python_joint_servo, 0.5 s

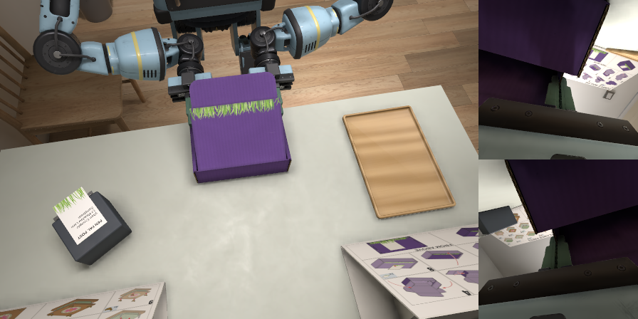R joints 52 28 -108 114 -48 -102 109, 386 -103 108, 99 -5 -9, 6 100 7, 2. L joints 32 33 -84 114 -60 -81 99, 391 107 105, 100 -1 -8, 0 100 -7, 2. Torso joints 510. Base. Camera 820 -48 784, -42 5 -91, 16 99 -2
right.servo_j([0.913, 0.490, -1.879, 1.990, -0.839, -1.773, 1.895])
right.gripper.move(0.002)
left.servo_j([0.552, 0.570, -1.459, 1.995, -1.055, -1.408, 1.722])
left.gripper.move(0.002)
torso.move(0.510)
base.move(0.000, 0.000, 0.000)

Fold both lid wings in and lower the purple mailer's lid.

right.servo_j([0.871, 0.482, -1.867, 1.939, -0.913, -1.763, 1.912])
right.gripper.move(0.000)
left.servo_j([0.544, 0.567, -1.475, 1.949, -1.119, -1.397, 1.785])
left.gripper.move(0.000)
